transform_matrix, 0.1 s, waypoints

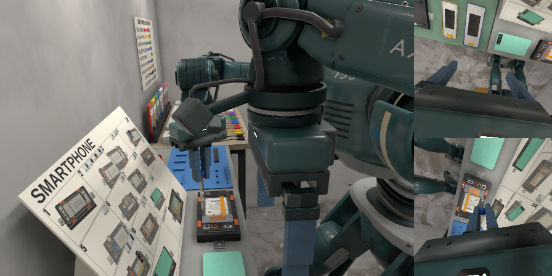R 389 21 965, 0 1 -100, 83 56 0, 13. L 300 315 1051, 0 0 -100, 0 -100 0, 110. Base. Camera 368 562 1248, 1 -94 -35, -100 1 -5
right matrix: -0.560 0.828 0.000 0.389 0.828 0.560 0.008 0.021 0.006 0.005 -1.000 0.965; gripper: 0.013
left matrix: 1.000 0.000 0.000 0.300 0.000 -1.000 0.000 0.315 0.000 0.000 -1.000 1.051; gripper: 0.110
base: 0.000 0.000 0.000

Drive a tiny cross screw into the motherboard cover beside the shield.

right matrix: -0.174 0.985 -0.003 0.389 0.985 0.174 -0.002 0.021 -0.001 -0.003 -1.000 0.968; gripper: 0.000
left matrix: 1.000 0.000 -0.001 0.301 0.000 -1.000 0.000 0.314 -0.001 0.000 -1.000 1.052
